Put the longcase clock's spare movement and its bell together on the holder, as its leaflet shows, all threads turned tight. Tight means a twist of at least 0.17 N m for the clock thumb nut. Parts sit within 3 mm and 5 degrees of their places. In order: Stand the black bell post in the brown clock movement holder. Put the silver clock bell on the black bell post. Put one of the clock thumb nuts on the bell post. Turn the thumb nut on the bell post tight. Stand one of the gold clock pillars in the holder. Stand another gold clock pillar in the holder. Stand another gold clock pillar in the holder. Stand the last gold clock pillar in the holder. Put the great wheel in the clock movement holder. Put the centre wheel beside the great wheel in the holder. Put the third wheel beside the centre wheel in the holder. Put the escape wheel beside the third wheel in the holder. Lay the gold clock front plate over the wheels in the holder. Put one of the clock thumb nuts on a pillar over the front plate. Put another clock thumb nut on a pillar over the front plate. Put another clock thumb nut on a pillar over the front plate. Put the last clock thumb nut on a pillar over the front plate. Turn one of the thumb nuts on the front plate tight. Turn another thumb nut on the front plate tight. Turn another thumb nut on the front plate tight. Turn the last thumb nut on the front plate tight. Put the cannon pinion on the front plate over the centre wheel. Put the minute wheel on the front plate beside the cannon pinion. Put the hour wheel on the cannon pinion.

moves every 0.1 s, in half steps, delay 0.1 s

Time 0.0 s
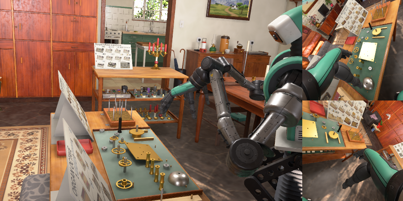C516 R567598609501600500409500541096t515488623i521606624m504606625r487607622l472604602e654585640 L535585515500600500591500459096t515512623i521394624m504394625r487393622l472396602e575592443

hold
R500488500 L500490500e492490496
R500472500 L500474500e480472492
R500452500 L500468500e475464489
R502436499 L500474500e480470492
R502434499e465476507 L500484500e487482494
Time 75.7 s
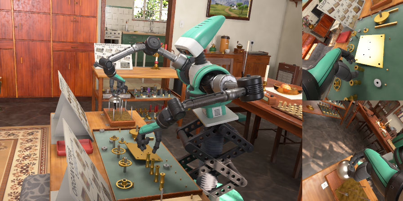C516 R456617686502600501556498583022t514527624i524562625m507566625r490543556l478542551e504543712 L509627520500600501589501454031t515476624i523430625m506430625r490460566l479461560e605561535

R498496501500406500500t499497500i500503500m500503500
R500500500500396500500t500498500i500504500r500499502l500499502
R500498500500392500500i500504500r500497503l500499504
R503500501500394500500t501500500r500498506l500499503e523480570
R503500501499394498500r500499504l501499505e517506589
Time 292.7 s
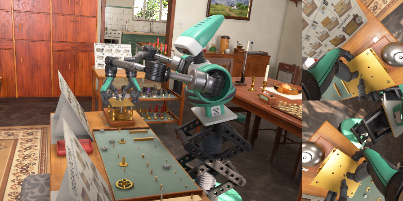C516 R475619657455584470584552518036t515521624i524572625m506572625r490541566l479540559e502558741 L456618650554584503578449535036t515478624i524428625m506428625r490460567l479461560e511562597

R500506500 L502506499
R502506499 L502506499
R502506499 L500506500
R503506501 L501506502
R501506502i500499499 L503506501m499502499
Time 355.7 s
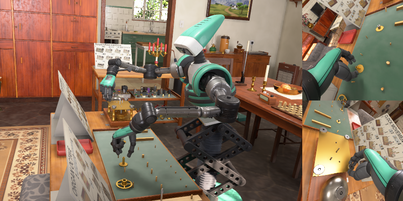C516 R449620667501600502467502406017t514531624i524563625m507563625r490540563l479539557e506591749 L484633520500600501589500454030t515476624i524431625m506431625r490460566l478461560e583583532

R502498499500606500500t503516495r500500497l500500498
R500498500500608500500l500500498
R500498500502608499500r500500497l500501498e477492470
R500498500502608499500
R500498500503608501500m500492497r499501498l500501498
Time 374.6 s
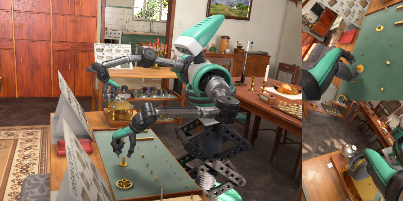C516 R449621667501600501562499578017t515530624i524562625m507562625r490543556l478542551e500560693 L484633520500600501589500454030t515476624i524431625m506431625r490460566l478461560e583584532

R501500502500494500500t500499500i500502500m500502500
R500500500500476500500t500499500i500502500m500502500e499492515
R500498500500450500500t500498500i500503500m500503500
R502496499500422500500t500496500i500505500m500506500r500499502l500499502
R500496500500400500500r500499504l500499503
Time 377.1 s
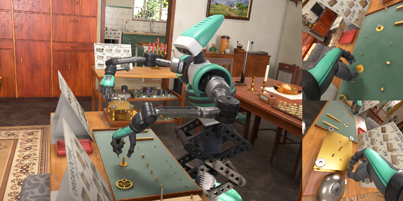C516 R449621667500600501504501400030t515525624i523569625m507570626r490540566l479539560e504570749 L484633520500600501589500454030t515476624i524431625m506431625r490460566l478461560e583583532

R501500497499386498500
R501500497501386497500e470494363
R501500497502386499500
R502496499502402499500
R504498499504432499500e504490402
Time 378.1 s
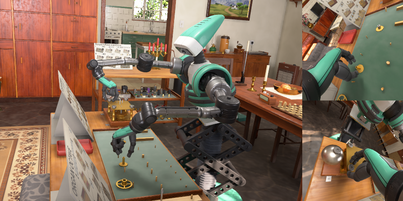C516 R449621667501600501600499492030t515525624i523569625m507570626r490540566l479539560e497567699 L484633520501600501589500454030t515476624i524431625m506431625r490460566l478461560e583584532

R501500502500500500500
hold
R500498500
R500498500
hold
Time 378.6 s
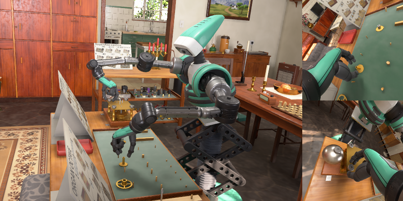C516 R449621667501600501600499492030t515525624i523569625m507570626r490540566l479539560e497568699 L484633520500600501589500454030t515476624i524431625m506431625r490460566l478461560e583584532

Rt500505500i500496500m500494499
Ri500495500
Rt500505500i500495500m500494500
Rt501500500i500495500m500495500
R500500500500502500500i500495500m500495500
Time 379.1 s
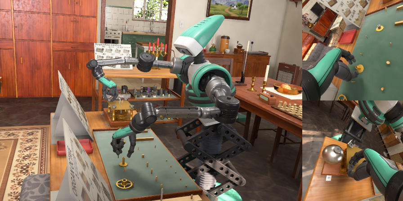C516 R449621667501600501600499492021t515528625i523564625m507564625r490540566l479539560e497568699 L484633520500600501589500454030t515476624i524431625m506431625r490460566l478461560e583584532

Rt500502500i500499500m500499500
R501500502500510500500t500510498i500498499m499497499r500500499l500500499
R501502502500532500500t501517496i499495498m499494497r500500497l501500497
R500502500500558500500t502519494i499492497m499492496e492492578
R500502500500584500500r500500497l501501497
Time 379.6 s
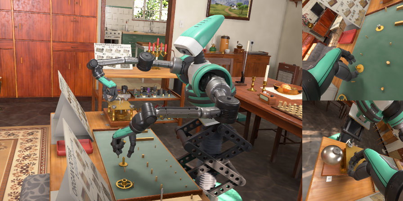C516 R449621667501600501598499482018t514529625i524562625m506562626r490540565l479539559e496567703 L484633520500600501589500454030t515476624i524431625m506431625r490460566l478461560e583584532

R500500500498604501500t503518494i499492497m500491496r500500497l501500497e506496641
R503500501498612501500m500491497r500500497l500500498
R501500502498614501500r500500497l500500498
R500500500498614501500
R502500499499612503500t503517495r500501497l500501498e547464598
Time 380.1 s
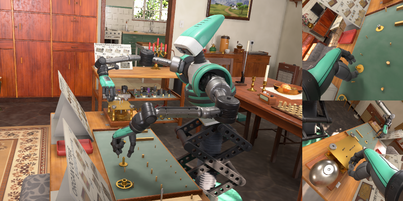C516 R449621667501600502539501408016t514531624i525562625m506562625r490540560l479539554e501563741 L484633520500600501589500454030t515476624i524431625m506431625r490460566l478461560e583584532

R502500499499608503500
R503500501498602501500e542434543 Le500502500
R503500501498592501500r499501499l500501499
R502500499499584503500
R502500499501578502500e528398457
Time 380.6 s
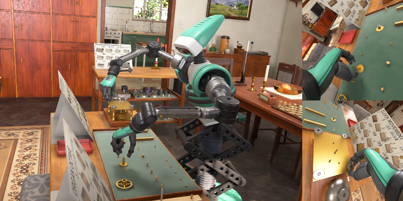C516 R450621666502600501459502409016t514530624i524561625m506562625r490541557l479540552e509551750 L484633520500600501589500454030t515476624i524431625m506431625r490460566l478461560e583584532

R502500499501572502500i498492498r500501499l500501499
R501500502502570499500e519422435
R501500502502570499500e507462456
R501502502503582501500e489498472
R500502500503598501500e470526474
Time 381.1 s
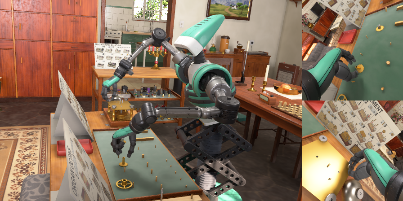C516 R450621666502600500412502453016t514531624i524562625m506562626r490542556l478542551e514531739 L484633520500600501589500454030t515476624i524431625m506431625r490460566l478461560e583584532

R500500500501608502500e456548468
R500500500503612501500e453548448
R501500502503614501500
R501500502503614501500
R500500500502614499500
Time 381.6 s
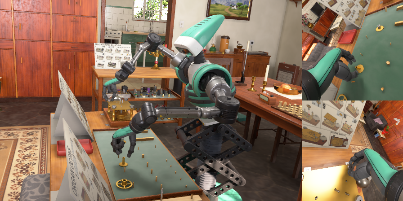C516 R449621667501600500410501544016t515530624i524562625m506562626r490542556l478542551e505540728 L484633520500600501589500454030t515476624i524431625m506431625r490460566l478461560e583584532

R500500500502614499500e474546414
R501500502502614499500
R503500501502614499500
R503500501502614499500e491550427
R500500500502612499500
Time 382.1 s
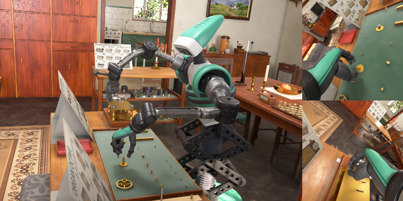C516 R449621667500600500500500600016t515530624i524561625m506561625r490542556l478542551e499553704 L484633520500600501589500454030t515476624i524431625m506431625r490460566l478461560e583584532

R500500500500596500500e499546446
R503500501500574500500e503528457
R503500501500544500500
R502500499500518500500t504518494m500491496r500501500e504504486
hold
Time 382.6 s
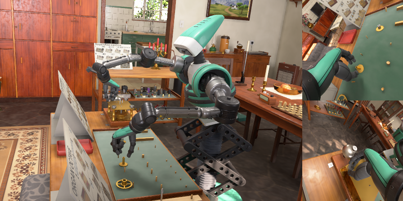C516 R449621667501600501561499579016t514530624i524561625m506562626r490542556l478542551e499560694 L484633520500600501589500454030t515476624i524431625m506431625r490460566l478461560e583584532

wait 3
Rt502511498i499495499m500495498
Rt500502500i500499500m500499500
Rt500499500i500501500m500501500
R500500500500494500500t500499500i500502500m500501500
R501500502500474500500t500498500i500502500m500502500e495492516
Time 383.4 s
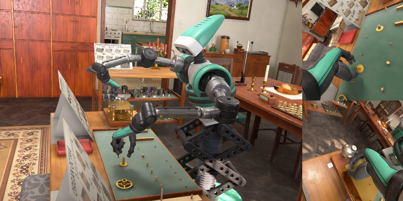C516 R449621667501600501562499579019t514528625i525562626m507563626r490543556l478542551e500560694 L484633520500600501589500454030t515476624i524431625m506431625r490460566l478461560e583584532

R501498502500450500500t500498500i500502500m500503500
R500496500500422500500t500495500i500505500m500506500r500498502l500499502
R500496500500400500500t501496500r500498504l501498503
R500498500500390500500t501499500i499504500r500497504l501498506
R501498502499388498500r500499506l500499504
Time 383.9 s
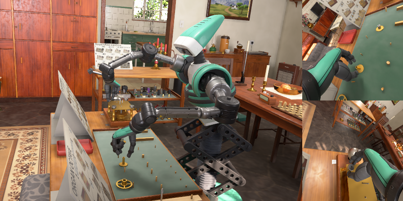C516 R449621667501600501513499599030t514523625i524568626m507569626r490541558l478541553e500552702 L484633520500600501589500454030t515476624i524431625m506431625r490460566l478461560e583584532

R503500501499388498500l500500502e507470586
R502500499500388500500r500501503l500500502
R502500499500388500500r500500502
R502498499500388500500r500500502e522484594
R503500501500388500500l501500501
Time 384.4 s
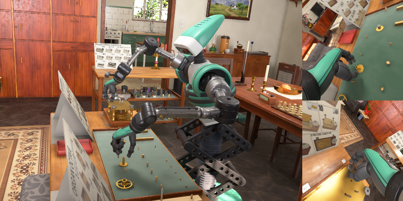C516 R449621667501600501423500564030t515524625i523569626m507569626r490541564l478540558e502544723 L484633520500600501589500454030t515476624i524431625m506431625r490460566l478461560e583584532

R501500502499388498500e528508598
R501500502499388498500l500500501
R499500503497390499500e525532582
R499500503497400499500
R499500503497412499500
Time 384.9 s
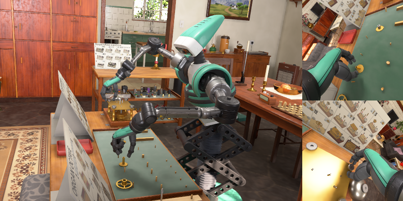C516 R450621666501600502409502460030t515524625i523569626m507569626r490540566l478539559e509549750 L484633520500600501589500454030t515476624i524431625m506431625r490460566l478461560e583584532

R498502501497420499500
R498502501497420499500e493570523
R498500501497418499500e485588513
R499502504497422497500
R499502503499430496500
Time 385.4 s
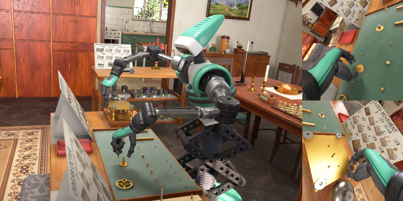C516 R450621666500600501460501408030t515524625i523569626m507569626r490540566l478539559e507565754 L484633520500600501589500454030t515476624i524431625m506431625r490460566l478461560e583584532

R500500500499448498500
R501500497500474500500
hold
hold
hold
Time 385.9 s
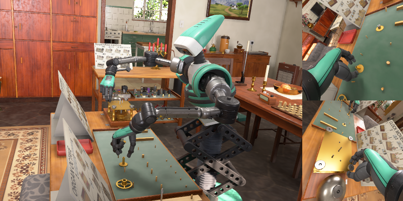C516 R450621666501600501489501401030t515524625i523569626m507569626r490540566l478539559e505569751 L484633520500600501589500454030t515476624i524431625m506431625r490460566l478461560e583584532

hold
hold
R500500500
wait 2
R501502502t500506500i500494500m499494500
R501502502499498498500
Rt500506500i500494500m500494500
R500500500i500494500m500494500
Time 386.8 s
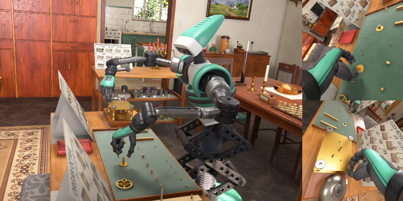C516 R449621667502600501490501401020t515529625i524564626m506564626r490540566l478539559e505569751 L484633520500600501589500454030t515476624i524431625m506431625r490460566l478461560e583584532

Rt500500499i500496499m500499499
Rt500507498i500498499m500497498
Rt501515496i499496498m500495497r500500498l501500498
Rt503526491i498490496m499489495r500500497
R500500500500504500500t504536484i497483493m499483492r500500497l501500497
R500500500500518500500t505536483i497482493m499482492r500500497
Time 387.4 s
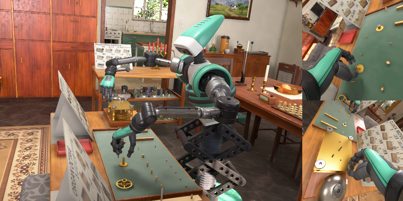C516 R450621667502600501490501401016t515531624i524562625m506562625r490540564l479540557e505569751 L484633520500600501589500454030t515476624i524431625m506431625r490460566l478461560e583584532

R500500500501532502500t505536483r500500497l500500498
R500498500501540502500r500500497l500500498
R500500500500542500500t507536483m499482491r500500497l500501498
R499500498500542500500l501501498
R499500498500542500500t509536483r500501497l500501498
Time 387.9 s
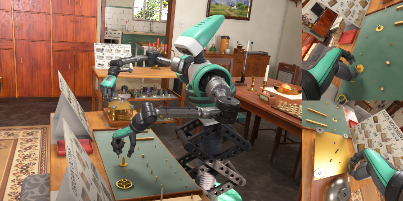C516 R450621667502600501464501407015t512532624i524561625m505563625r490540560l479540554e507566754 L484633520500600501589500454030t515476624i524431625m506431625r490460566l478461560e583584532

R501498497500542500500
R501498497500542500500
R501498497500542500500t512536483r499501499l500501499
R501498496500542500500e499476492
R501498496500542500500
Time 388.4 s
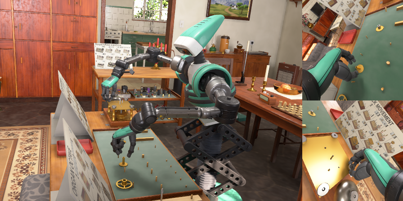C516 R450622666502600500433501426014t509532624i524560625m504562625r490541557l478541552e509562756 L484633520500600501589500454030t515476624i524431625m506431625r490460566l478461560e583584532

R501498496500542500500t515536483r500501499l500500499
R501498496502544499500
R501498496502540499500
R501498496501526502500t517536482r500501500
R499500498501512502500
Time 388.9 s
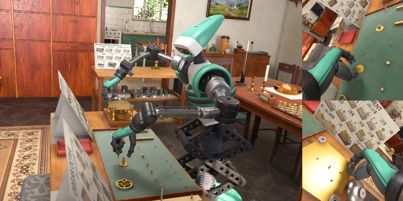C516 R450621666502600500411502455014t511532624i524558624m504563625r490543556l478542551e508558752 L484633520500600501589500454030t515476624i524431625m506431625r490460566l478461560e583584532

hold
hold
Rt511528489i497489496m501485493
R499500498501500497500t504510497i499496498m501495498
Rt500499500i500501500m500501500
R500500500500496500500t500499500i500501500
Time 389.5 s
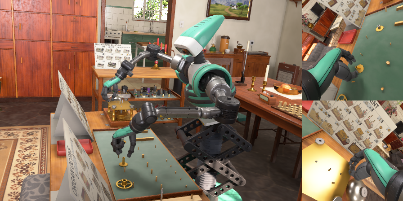C516 R450621666501600501409501459015t511531624i524559624m504564625r490543556l478542551e507558752 L484633520500600501589500454030t515476624i524431625m506431625r490460566l478461560e583584532

R500498500500480500500t501499500i500502500m499501500
R499498503500460500500t501499500i500502500m500502500e506508513
R499500503500438500500t502495500i500506500m500506500r500499501l500499501
R499500503500424500500t503494500i500507501m501506500r500500503
R499500503497416499500t503496500i500506501m502502500r500499504l501498505
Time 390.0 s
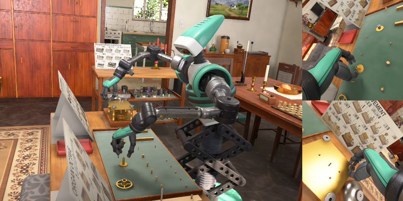C516 R450621666501600501427502431026t512526624i524564624m504569625r490543557l478541551e509561755 L484633520500600501589500454030t515476624i524431625m506431625r490460566l478461560e583584532

R497498503497416499500t502499500m502499500r500499503l501499504
R499498503497422499500t501501500i500502500r500498506l501498504e484530482
R500498500497436499500l501499504
R502498499498458501500r500499504l500500504
R503500501500480500500r500500502
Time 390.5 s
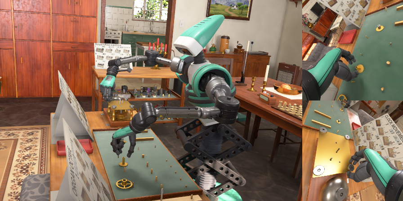C516 R450621666502600500484501401030t515524624i524569625m506569625r490541564l479538558e505568751 L484633520500600501589500454030t515476624i524431625m506431625r490460566l478461560e583584532

R501500502
Rr500500501
Rm500499500
Rt500504500i500496500m500495500
R501500502
R499500503t500504500i500496500m500495500
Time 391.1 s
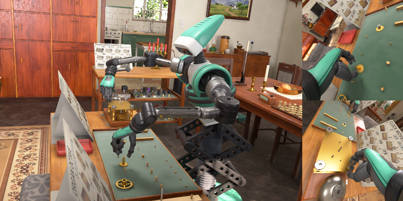C516 R450621666502600501489501401026t515526624i524567625m506566625r490540566l478539560e505569751 L484633520500600501589500454030t515476624i524431625m506431625r490460566l478461560e583584532

Rt500504500i500496500m500495500
Rt500504500i500496500m500495500
Rt500499500i500495500m501500500
Rt500501500i499500500m500498499
Rt501513496i499496498m500493497r500500499l501500499
Rt503526491i498490496m499487494r500500497l501500497
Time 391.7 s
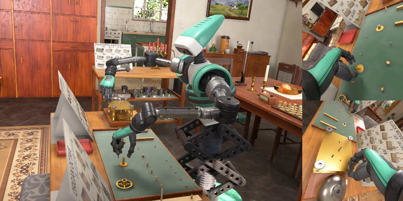C516 R449621666502600501489501401020t515527625i524562626m506563626r490540566l478539560e505569751 L484633520500600501589500454030t515476624i524431625m506431625r490460566l478461560e583584532

R502500499500510500500t503527490i498488496m499487494
R502498499500526500500i498488496m499487494r500500497l501500497
R504498499500538500500t504527490i498488496m500486494r500500497
R504498499500542500500t506531487i498487495m500484493r500500497l501500498
R504498499500542500500t508534485i497485494m499482491r500500497l500500498
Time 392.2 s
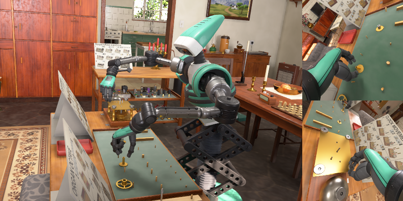C516 R450621666502600501470501405016t512530624i524560625m506562625r490540561l479539555e507567754 L484633520500600501589500454030t515476624i524431625m506431625r490460566l478461560e583584532

R504498499500542500500t510536483m499481490r500500497l500500498e512472511
R504498499501542502500l500500498
R503498497500542500500t514535484i497485494r500501498l500501498
R505498496500542500500
R507498496502542499500t516535484m496480490r499501499l500501499
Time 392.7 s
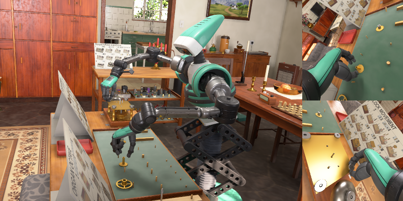C516 R449622666501600500437501422015t507531623i524560624m510562625r491541558l479540552e509561755 L484633520501600501589500454030t515476624i524431625m506431625r490460566l478461560e583584532

R506498494502542499500
R504498494502542499500t517535483m494478489r500501499l500501499e494478483
R504498494500542500500t519536483m493477489
R504498494500542500500
R504498494502532499500t522536482i498488495m493476487r499501499
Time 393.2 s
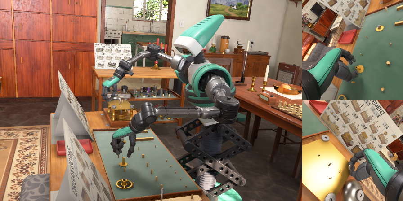C516 R450622666501600500415501447014t505532623i524558624m512563625r490542557l478541551e509557753 L484633520501600501589500454030t515476624i524431625m506431625r490460566l478461560e583584532

R503498495502516499500t524536482
hold
hold
Rt515527490i497492497m496482492
Rt506508498i499498499m499495498
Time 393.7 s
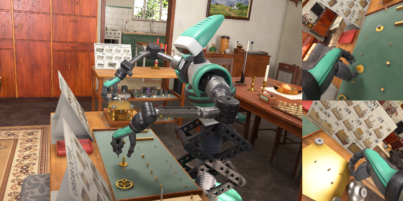C516 R450621666501600500409501459013t506532623i525557624m509563625r490542556l478541551e508556751 L484633521501600501589500454030t515476624i524431625m506431625r490460566l478461560e583584532

Rt500499500i500501500m501500500
Rt501499500i501501500m501501500
Rt501499500i501502500m501502500
Rt502499500i500503500
Rt504495500i500507500m501505499r500499502l500499501
